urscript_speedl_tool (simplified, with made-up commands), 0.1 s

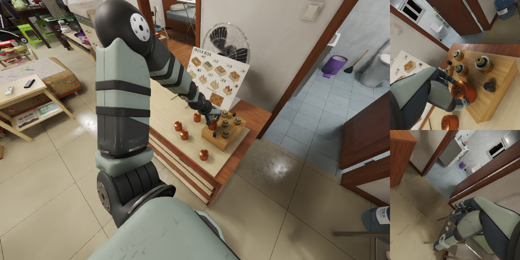R 535 330 -174, 1 100 0, 71 -1 70, 81, tips 13 -10 103, 18 89 104, 3 90 105, -11 90 102. L 92 497 438, 0 100 1, -82 0 -57, 25, tips 14 -13 104, 12 -64 105, 5 -38 53, -8 -35 47. Base. Head 43 52. Camera 617, 0 79 62, 100 0 0

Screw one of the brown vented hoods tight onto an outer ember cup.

right: speedl(in_tool([0.003, -0.001, -0.001, 0.00, 0.00, 0.00]), a=5)
right: rq_move(0)
right: set_thumb([0.000, 0.000, 0.000])
right: set_index([0.000, 0.000, 0.000])
right: set_middle([0.000, 0.000, 0.000])
right: set_ring([0.000, 0.000, 0.000])
left: speedl(in_tool([0.000, 0.000, 0.000, 0.01, 0.00, 1.92]), a=5)
left: rq_move(224)
left: set_thumb([0.000, 0.000, 0.000])
left: set_index([0.000, 0.000, 0.000])
left: set_middle([0.000, 0.000, 0.000])
left: set_ring([0.000, 0.000, 0.000])
set_base([0.000, 0.000, 0.00])
set_head([0.00, 0.00])
